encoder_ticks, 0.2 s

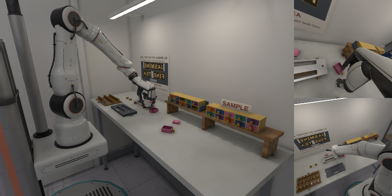R joints -23 4 124 -64 56 86, 548 84 59, 0 0 -100, 71 -70 0, 24, tips 21 35 177, 22 98 178, 9 61 105, -14 57 93, -30 55 85. Torso joints 339. Base. Camera -42 -792 405, 53 80 -28, 82 -57 -4
1784,2088,3461,1323,2683,3021,24,21,35,177,22,98,178,9,61,105,-14,57,93,-30,55,85,339,0,0,2048

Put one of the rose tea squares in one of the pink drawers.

1791,2085,3465,1331,2626,2979,27,21,32,177,22,101,178,9,61,105,-14,57,93,-30,55,85,339,0,0,2048
